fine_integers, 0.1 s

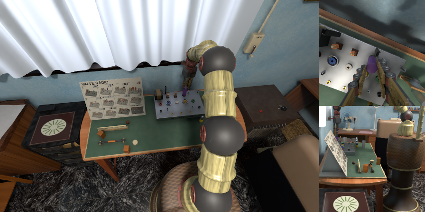R 722 -193 174, 1 0 -100, 33 -94 0, 28. Base. Camera 52 172 959, 56 -13 -82, -23 -97 0
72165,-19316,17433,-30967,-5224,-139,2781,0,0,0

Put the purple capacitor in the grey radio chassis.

72085,-19337,17466,-30947,-5296,-119,4281,22,0,0
